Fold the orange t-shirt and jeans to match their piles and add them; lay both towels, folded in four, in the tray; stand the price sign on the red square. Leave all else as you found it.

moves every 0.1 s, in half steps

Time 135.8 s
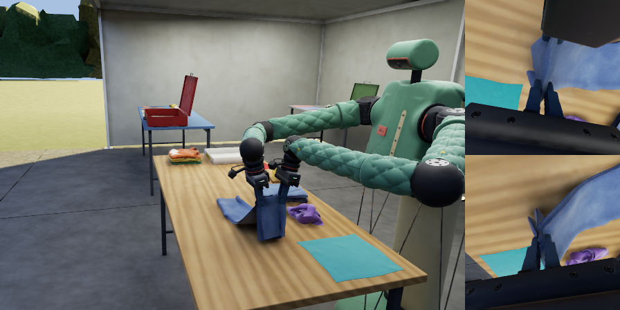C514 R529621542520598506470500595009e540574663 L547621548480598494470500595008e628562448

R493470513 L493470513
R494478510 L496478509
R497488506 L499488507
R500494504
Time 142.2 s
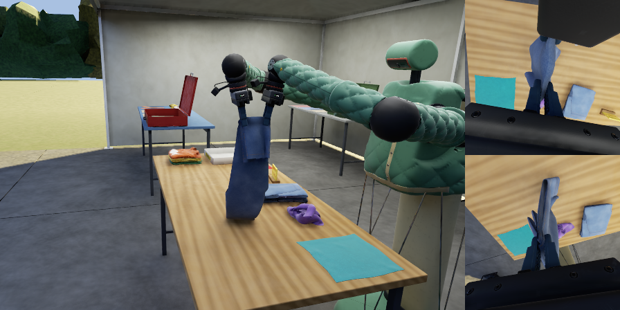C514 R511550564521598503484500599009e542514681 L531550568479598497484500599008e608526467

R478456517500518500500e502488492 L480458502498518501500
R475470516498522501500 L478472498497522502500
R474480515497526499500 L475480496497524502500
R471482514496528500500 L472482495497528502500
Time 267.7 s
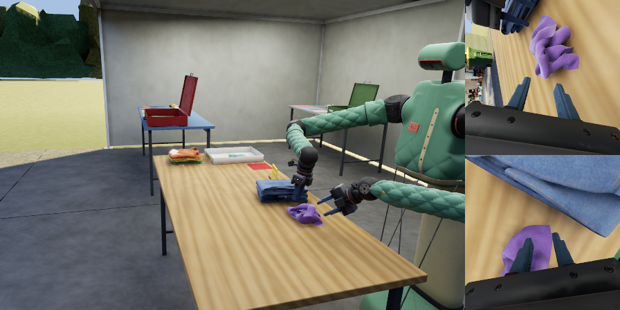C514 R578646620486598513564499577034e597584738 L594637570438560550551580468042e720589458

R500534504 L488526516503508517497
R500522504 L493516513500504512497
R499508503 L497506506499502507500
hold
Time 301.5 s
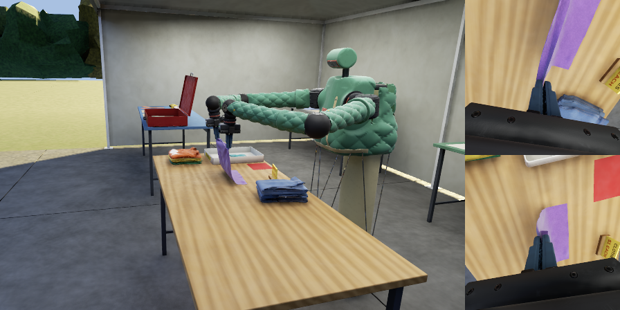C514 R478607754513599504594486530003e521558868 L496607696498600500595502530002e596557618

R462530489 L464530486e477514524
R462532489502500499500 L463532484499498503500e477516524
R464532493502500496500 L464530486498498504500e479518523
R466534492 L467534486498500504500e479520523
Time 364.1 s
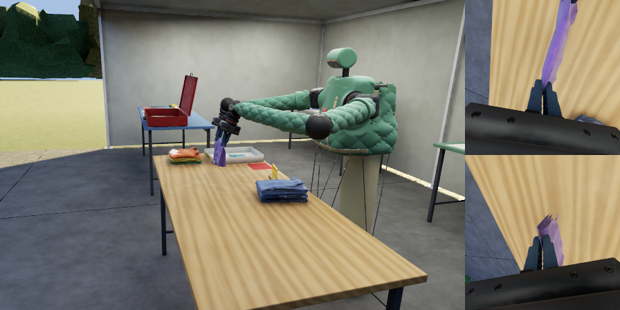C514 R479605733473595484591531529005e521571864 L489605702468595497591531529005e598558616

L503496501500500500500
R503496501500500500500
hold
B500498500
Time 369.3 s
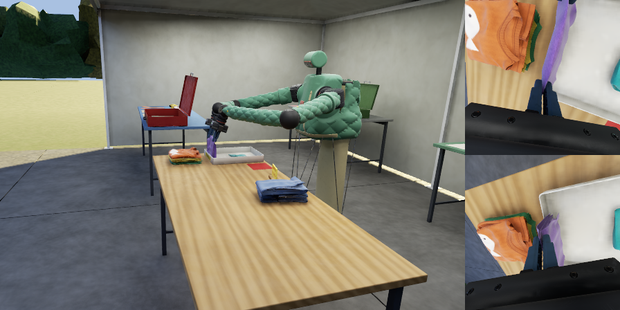C514 R460624842473595484591531529005e509580973 L470624811469595497591531529005e585568732

R497524499500500504500 L497524499498500505500
R508526502497500506500e503514498 L508524502498500508500
R515522506498500508500 L516522505498500508500
R520516507498500508500 L520518507498500508500
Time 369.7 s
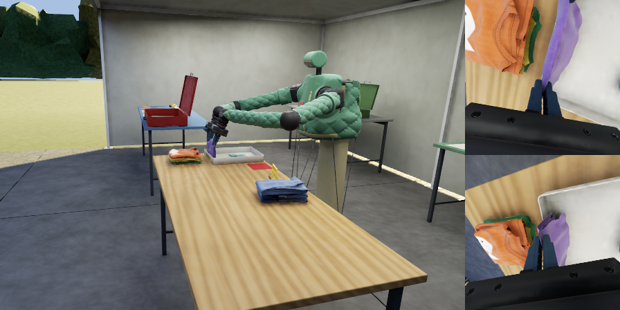C514 R461630842469593483589535529005e509582974 L471630811464593496589535529005e586570731

R525516507496500509500 L525516507498500508500
R527514508496500509500 L528514509496500509500
R531514510498500508500 L531512510496500509500
R531512510498500508500 L530512508498500508500
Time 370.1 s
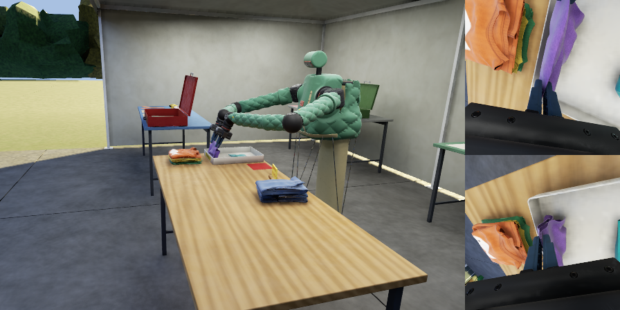C514 R466634844463591481587541528005e511585979 L476634813458591494587542527005e590573729

R527514508498500508500 L527514508498500508500
R526516509498500508500 L526516509498500508500
R526518509498500508500 L526518509498500508500
R525518507498500508500 L526518509498500508500
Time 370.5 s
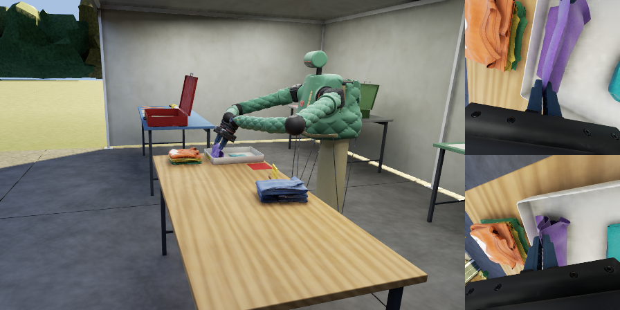C514 R472638846457588479584547527005e514588983 L482638815453588492584548527005e593576727

R526518506498500508500 L525518507498500508500
R526518506497500506500e507516505 L525518507498500505500
R526518509497500506500e507514505 L526520509498500505500
R524518510498500508500e507516505 L526518509498500508500
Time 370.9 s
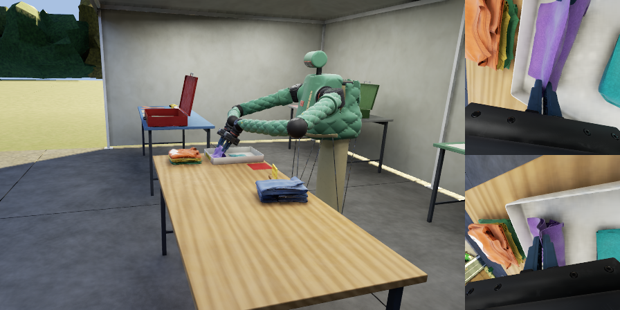C514 R477642847453585477581552526005e516591986 L487642816448585491581552526005e596580726

R523520508499500507500 L525518507498500508500
R525520507498500505500 L525520507498500505500
R525518507498500505500 L522520506498500505500
R523520508498500505500 L523518508497500506500
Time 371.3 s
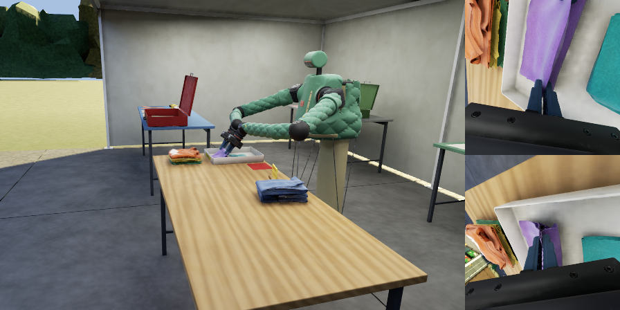C514 R482647849448582476579556525005e518595988 L492647818444582489578557525005e599584725

R522518506497500506500 L523518508497500506500e504514502
R524520505497500506500e517536502 L523520508498500505500
R521518504498500505500e521544500 L522518506498500505500
R519516505500500504500e519540501 L519514505
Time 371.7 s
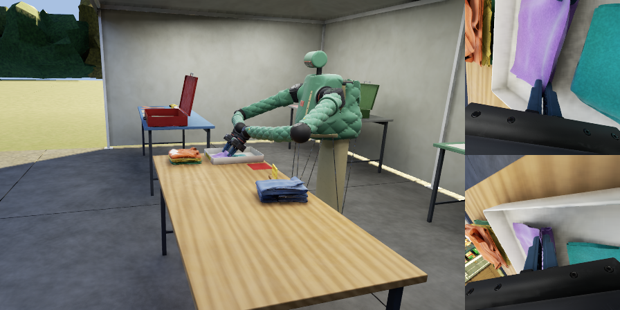C514 R486652850445580475576560524005e521601990 L496652819441579488576560524005e601587725

R512508505 L512510505499500503500
R508506502499500503500 L508508502
R505502502
hold
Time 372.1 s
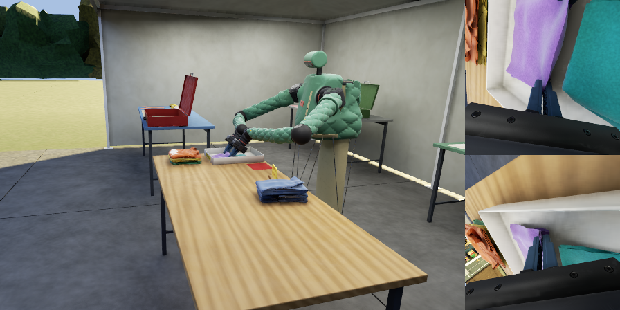C514 R488654851444579475575562524005e523604991 L498654820440579488575561524005e602588725

hold
R505498502 L505496502
L508498502
R508498502 L508498502
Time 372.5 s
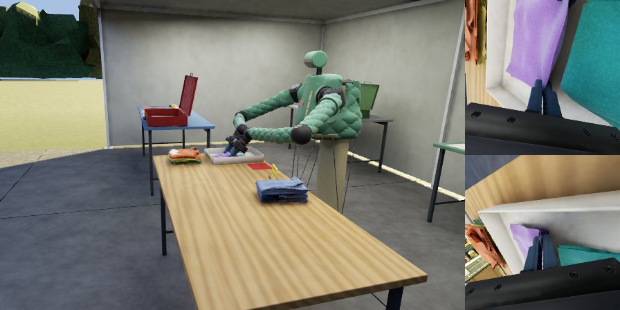C514 R489654851444579475575562524005e523605991 L499654820440579488575561524005e602588725

R508498502 L508498502
R508498502 L508498502
R508496502 L508498502
hold
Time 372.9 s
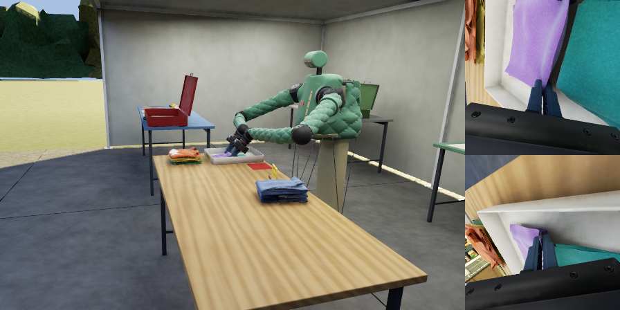C514 R490654852444579475575562524005e524605991 L500654821440579488575561524005e603589724

R503498501
hold
hold
R503496501500500500504 L503496501500500500504
R503494501500500500510 L503494501500500500510
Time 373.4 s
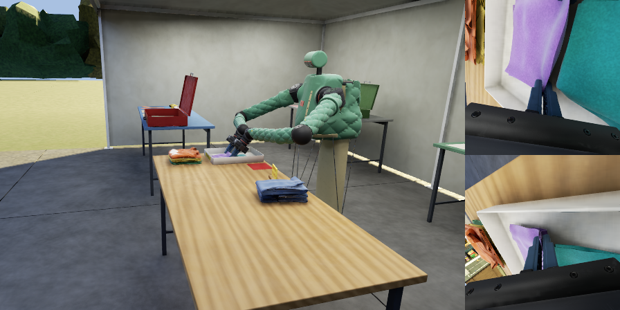C514 R490654852444579475575562524005e524605991 L500654821440579488575561524005e603589724

hold
R503494501500500500508 L503494501501500502511
R503494501
hold
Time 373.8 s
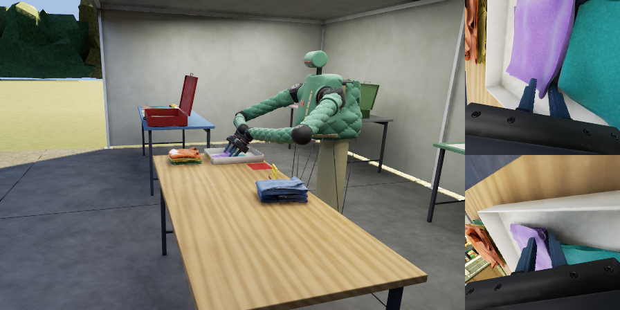C514 R491654852444579475575561524022e524605991 L500653821439579488575562524022e603589724

hold
hold
R511488503 L511488503499500498500
R520480507501500497500 L522480506500500496500
R523468508502500495500 L525468507502500495500
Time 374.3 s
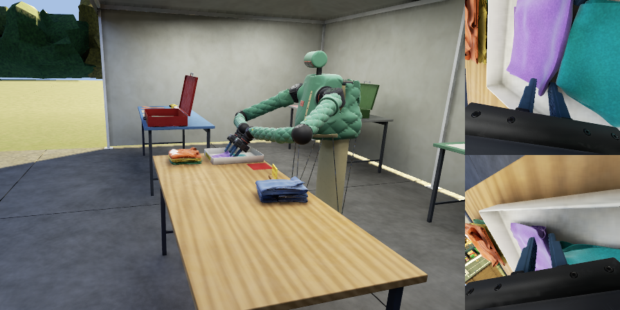C514 R493652852444579475576561524022e524604992 L502652821440579488576561524022e603588724

R520460507504500491500e488480495 L522460506502500492500
R514454504506500485500e482472489 L512454505506500485500
R505450502507500480500e479470484 L505448504507500480500
R502448499508500477500e478470478 L503446501506500478500
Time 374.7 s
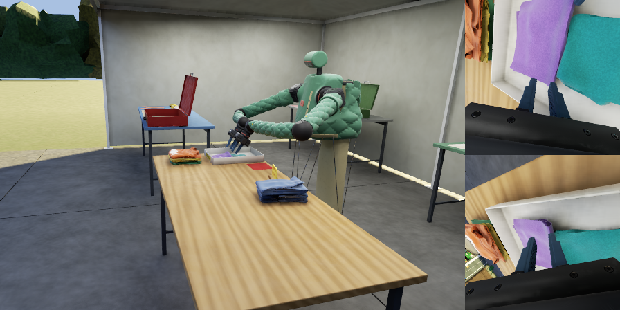C514 R495642853453585478581552526022e521599991 L505642822449585491581552526022e602582722

R500446500508502477508e478470478 L502446499505500476508
R501448502508502477500 L501448497504500475500
R497448502511500478514 L498448497504500475514
R493448504512500477500 L496448493504498475500e474464510
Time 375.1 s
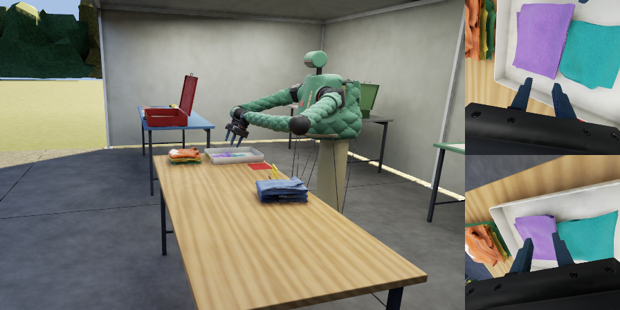C514 R495631854468594484589535529036e516592987 L505631822465594494590535528036e598574723

R489448504512500477507 L493450488504498475507
R485450506512502477500 L489450485504500475500
R481448506511502478505 L488450484504500475505
R482458505509500479500 L489456485503498477500
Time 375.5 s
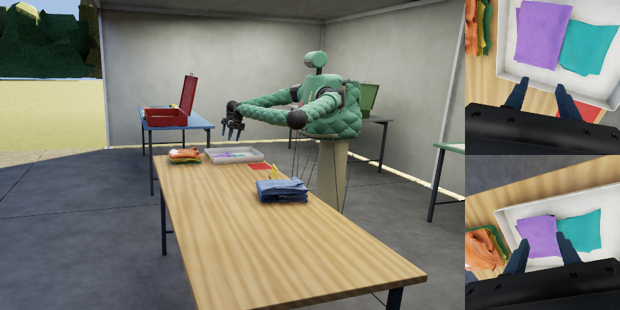C514 R491621855485599493594516530048e513586982 L502621818484599497594516529048e594566724

R483460507508500482500 L489460485503498480500
R486470508508502486500 L492470486501500486500
R490478506507502492500 L495478491501500490500
R497488502502500496500
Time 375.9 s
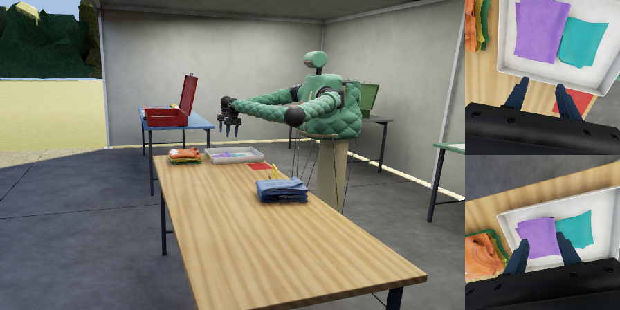C514 R487615856496600499595504530048e511582979 L500614815496600499595504530048e591563726

R500494500500500500503 L502496499499500498503
R502498499500500500500
hold
R503498501
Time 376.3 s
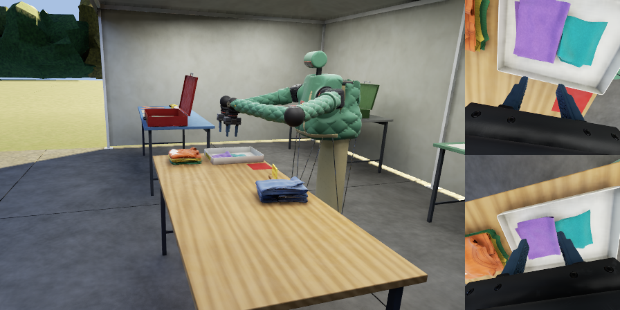C514 R487614856497600499595503530051e510582979 L500614815497600499595503530051e591563726

hold
hold
L513496483
L528496461500502500500
L542498437500504500497e550500463
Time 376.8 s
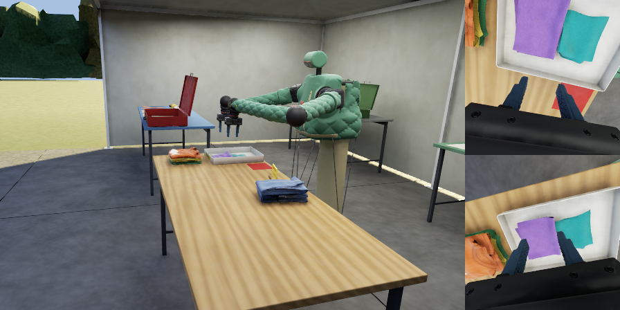C514 R487614856497600499595503530051e510582979 L503614811497600499595503530051e595563723

L550498421500504500500e564496455
L554496417502504499500e572496452
L555498418
L551498420499504498500
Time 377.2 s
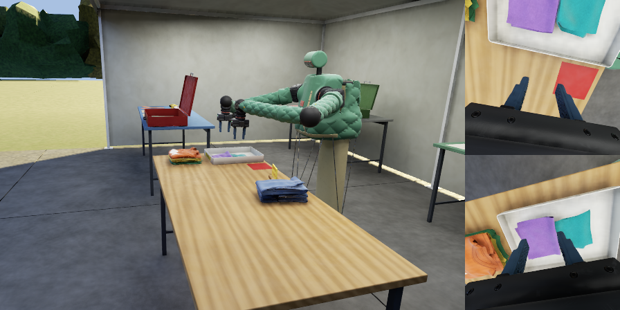C514 R487614856497600499595504530051e511582979 L514614793497600500596503527048e612561712

L551498423499504498500
L551498428499504498500
L552498425499504498497
L550496430499504498500e564492475
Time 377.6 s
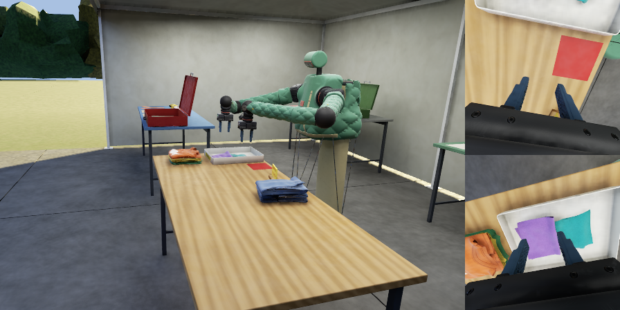C514 R487614856497600499595504530051e510582979 L525615776498600499597502524048e630560704

L548498431499504498500e563492478
L547498432500504500500e564492480
L545498438502504499500
L546498435501504497500
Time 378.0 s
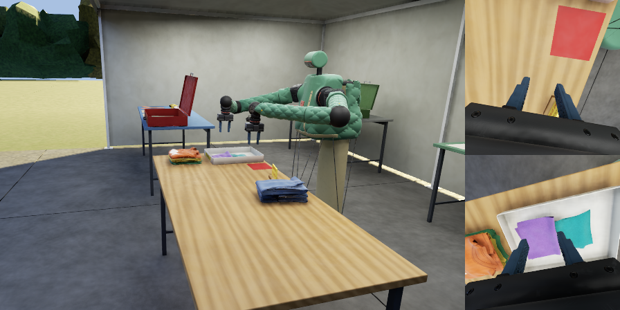C514 R487614856497600499595503530051e511582979 L536615761498600500598502521045e647558698

L546498435499504498497
L547498437499504498500
L545498442
L544498443500504500500
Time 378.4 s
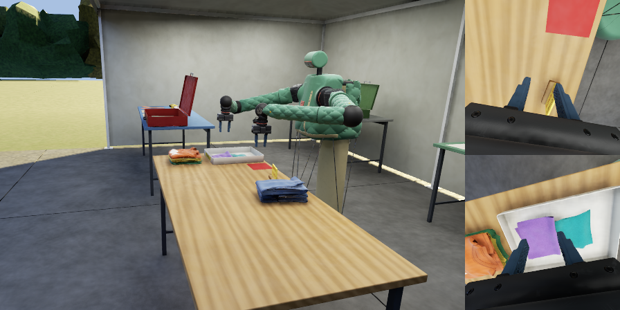C514 R487614856497600499595504530051e510582979 L546615747499600500598501518042e662556696

L542498444500504500500
L542500444499504498500e542490497
Re498498492 L542504444499504498500
L541520447500504500500
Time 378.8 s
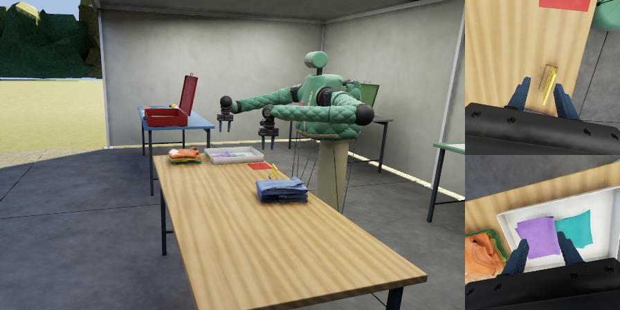C514 R487614856497600499595503530051e510582979 L555616734500600500599500515042e676554695

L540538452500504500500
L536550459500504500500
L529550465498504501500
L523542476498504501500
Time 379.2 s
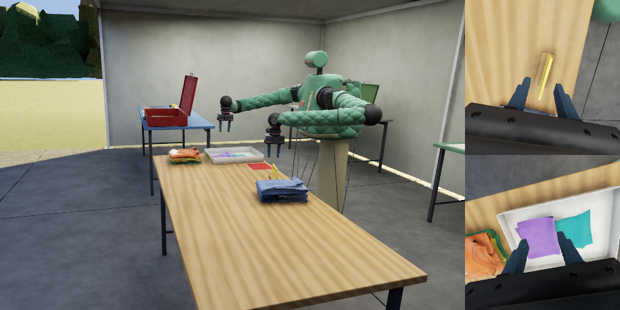C514 R487614856497600499595504530051e510581979 L562625725500600501599500512042e685554695

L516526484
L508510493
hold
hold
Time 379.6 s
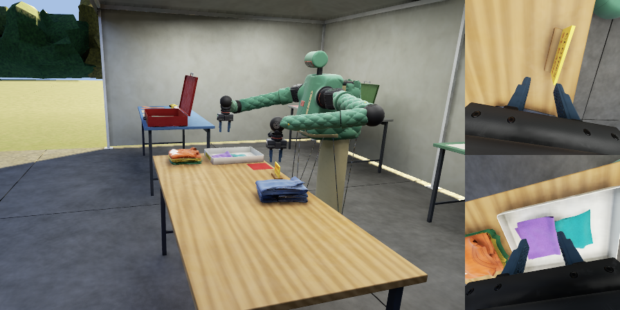C514 R487614856497600499595504530051e510581979 L565631721500600500599500511042e687555696

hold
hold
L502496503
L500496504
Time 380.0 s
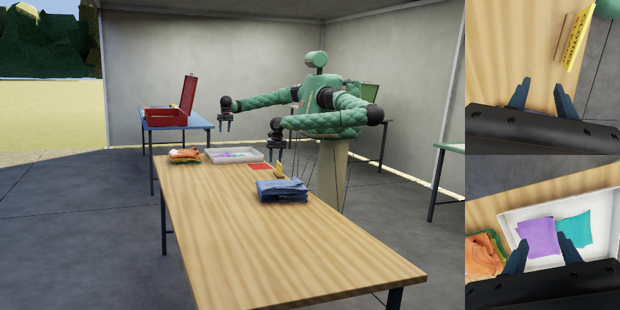C514 R487614856497600499595503530051e510581979 L565631722500600500599500511042e687555696

hold
hold
hold
L508496514
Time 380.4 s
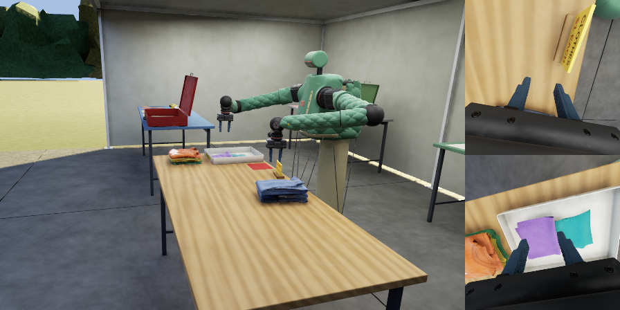C514 R487614856497600499595503530051e510581979 L564631722500600500599500511042e687555696

L513498527
L520500539
L523500549
L526500554
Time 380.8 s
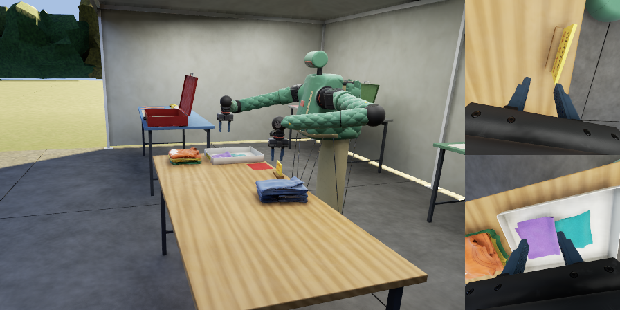C514 R487614856497600499595504530051e510581979 L569631731499600500599501511042e689555696

L525500552
L522500547
L519500542
L516500532
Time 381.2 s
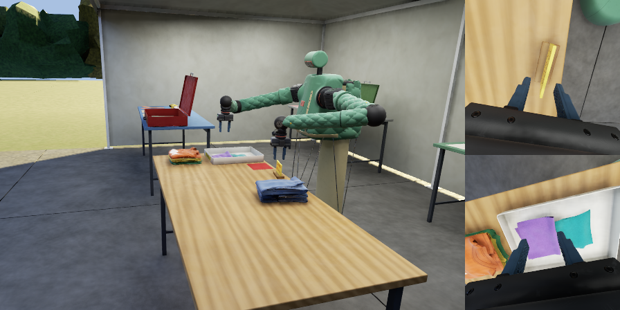C514 R487614856497600499595503530051e510581979 L573632740499600500599501511042e690555696

L511500524
L507498512
hold
hold
hold
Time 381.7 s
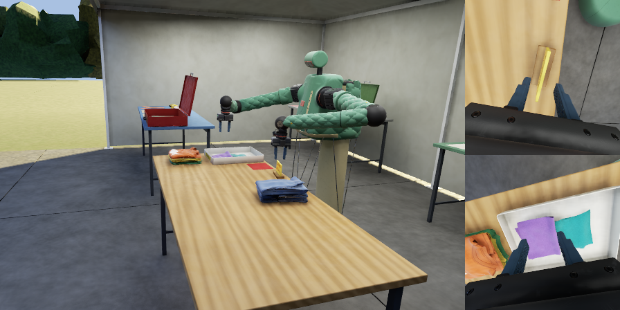C514 R487614856497600499595503530051e510581979 L574632742499600500599501511042e690555696

L502508503
L502520503
L501534502
L501544502
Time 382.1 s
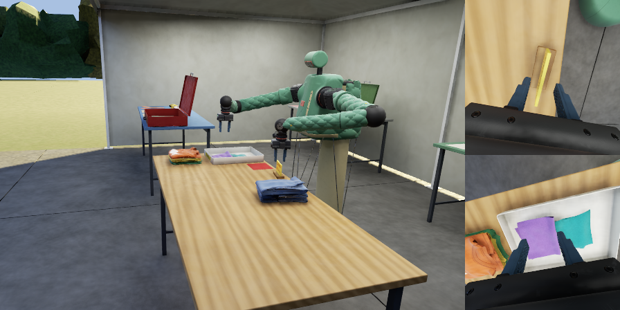C514 R487614856497600499595504530051e510581979 L574637743500600500599500511042e689556696

L501544502
L501538502
L501528502
L502516503
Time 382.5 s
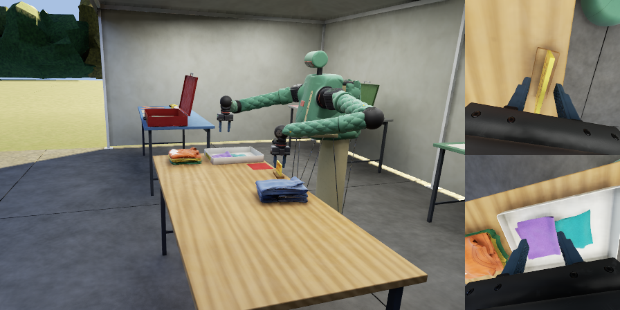C514 R487614856497600499595503530051e510581979 L574646742500600500599500511042e688559696

L502506503
hold
hold
hold
L501496502500500500496
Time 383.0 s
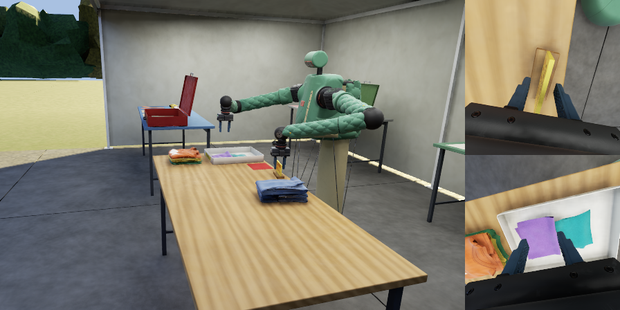C514 R487614856497600499595503530051e510581979 L574648743500600500599500511042e687559696

hold
hold
L501496502500500500496
hold
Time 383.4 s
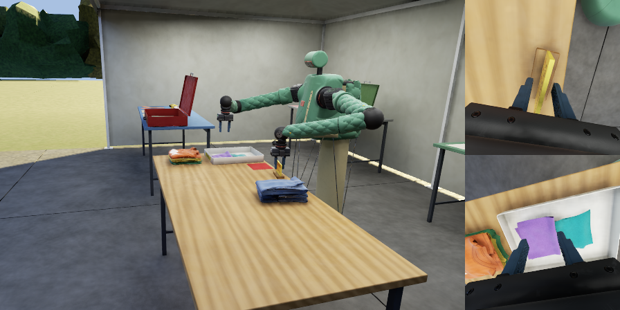C514 R487614856497600499595503530051e510581979 L574648743500600500599500511034e687559696

L501496502500500500496
hold
L501496502500500500496
hold
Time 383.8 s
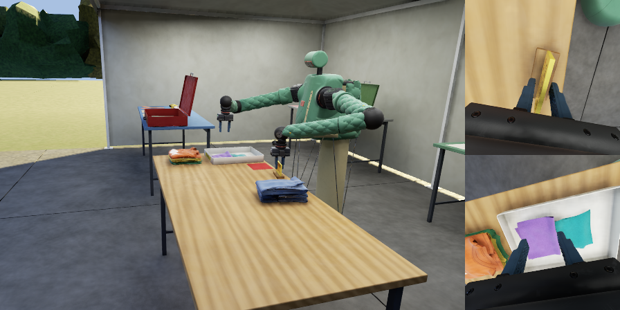C514 R487614856497600499595503530051e510581979 L574647742500600500599500511026e687559696

L501496502500500500496
hold
L502498503498500501496
hold
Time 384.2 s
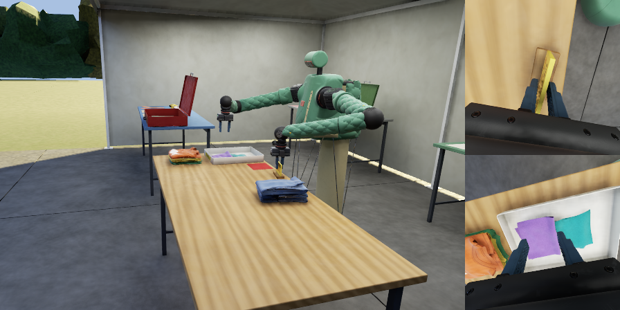C514 R487614856497600499595503530051e510581979 L574648742500600500599500511018e687559696

L501496502500500500496
hold
L501496502500500500496
hold
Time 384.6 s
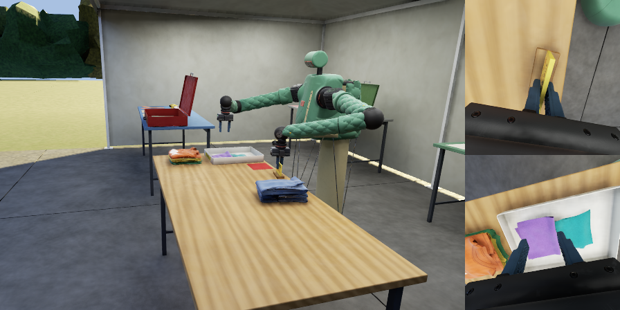C514 R487614856497600499595503530051e510581979 L574647742500600500599500511010e687559696

L502498503500500500497
hold
L501496502500500500497
hold
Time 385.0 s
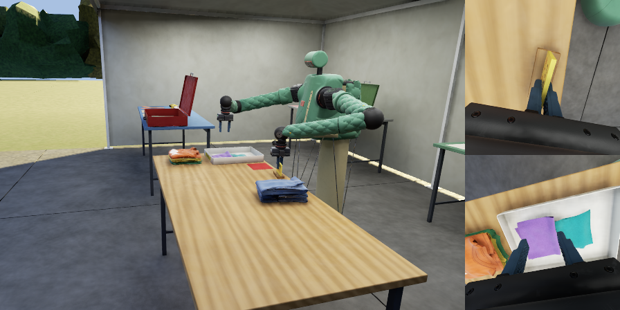C514 R487614856497600499595503530051e510581979 L574647742500600500599500511005e687559696

hold
L501496502500500500506
hold
hold
hold
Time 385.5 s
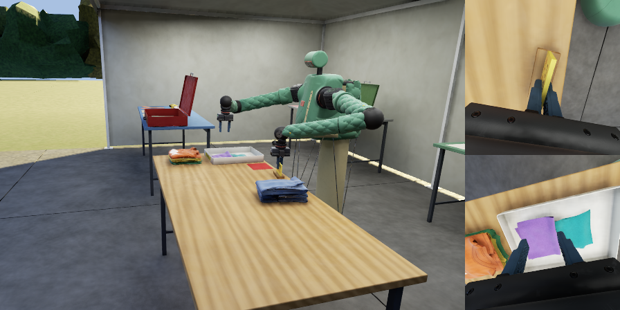C514 R487614856497600499595503530051e510581979 L574647742500600500599500511006e687559696

hold
hold
L500482504
L500468504
L502462503
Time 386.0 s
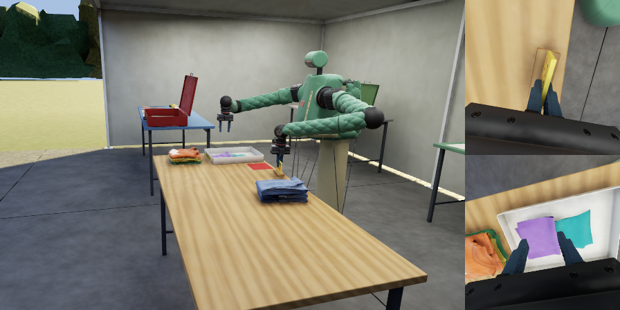C514 R487614856497600499595503530051e510581979 L574643743500600500599500511006e688559696

L500468504e486492499
L496480514500496500500
L490490524500494500500
L484496537499494498500
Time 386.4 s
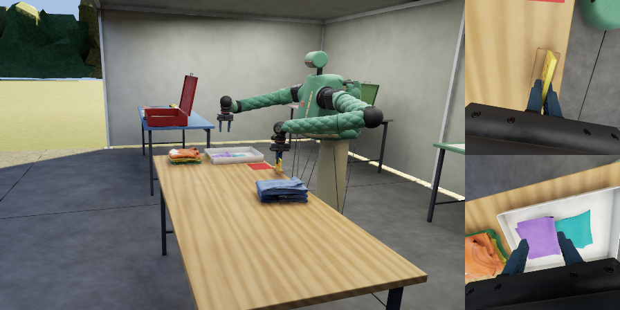C514 R487614856497600499595504530051e510582979 L572640746500600500599500514006e686557696

L479498544498494501500
L475498553498494501500
L471496562500494500500
L468496569
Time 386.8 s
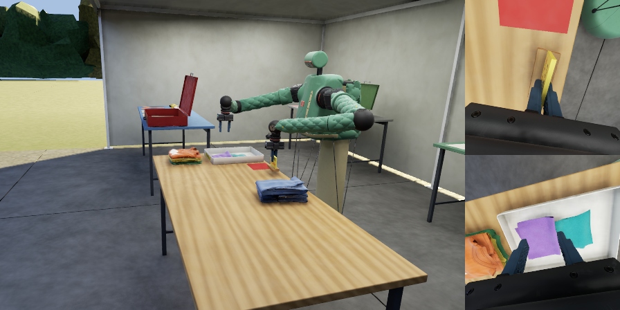C514 R487614856497600499595503530051e510582979 L566640758500600500598500518006e675561696

L467496572500496500500
L465496573500494500500
L463496573500494500500e413520512
L465496573501494502500
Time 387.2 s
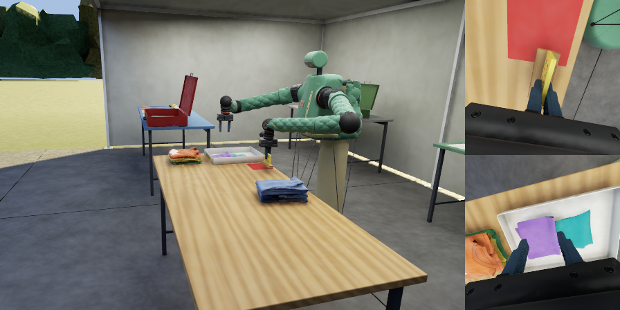C514 R487614856497600499595503530051e510581979 L557640774500600500598500522006e658566697

L466496570501494502500
L471498562500494500500
L472496557500494500500
L477496552500494500500
